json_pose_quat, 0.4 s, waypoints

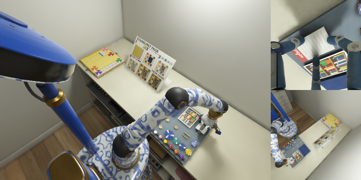R 551 -211 52, 0 0 -100, -50 87 0, 57, tips 0 -36 146, 31 18 146, -32 20 146. Base. Camera -61 -208 983, 42 45 -79, 73 -69 0
{"arm": {"position": [0.551, -0.211, 0.052], "rotation": [0.002, 0.258, -0.966, -0.001], "gripper": 0.057, "thumb": [0.000, -0.036, 0.146], "index": [0.031, 0.018, 0.146], "middle": [-0.032, 0.020, 0.146]}, "base": [0.000, 0.000, 0.000]}

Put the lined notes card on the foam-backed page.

{"arm": {"position": [0.526, -0.075, 0.069], "gripper": 0.042, "thumb": [0.000, -0.031, 0.145], "index": [0.027, 0.016, 0.145], "middle": [-0.026, 0.015, 0.145]}}
